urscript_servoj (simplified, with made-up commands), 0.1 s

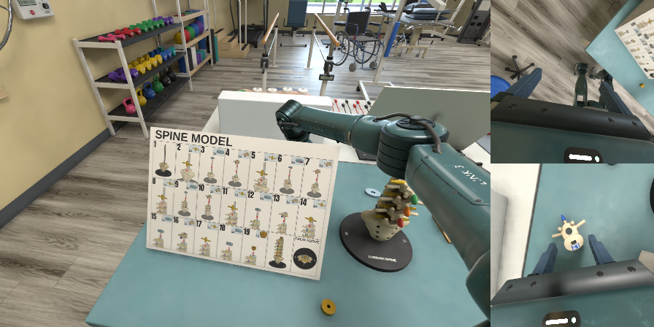R joints 81 32 -95 47 -113 86 111, 606 -403 63, -1 -43 -90, -100 4 0, 60. L joints 148 60 -117 108 -57 106 -135, 361 299 380, 0 0 -100, 0 -100 0, 110. Torso joints 324. Base. Head -18 38. Camera 111 -27 525, 75 -24 -62, -31 -95 0
right: servoj([1.4161, 0.5506, -1.6630, 0.8191, -1.9692, 1.5007, 1.9401])
right: rq_move(115)
left: servoj([2.5770, 1.0543, -2.0379, 1.8790, -0.9962, 1.8432, -2.3516])
left: rq_move(0)
set_torso([0.324])
set_base([0.000, 0.000, 0.0000])
set_head([-0.3158, 0.6628])

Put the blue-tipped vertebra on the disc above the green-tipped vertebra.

right: servoj([1.3939, 0.5385, -1.6641, 0.7920, -1.9723, 1.4778, 1.9403])
set_base([0.000, 0.000, -0.0001])
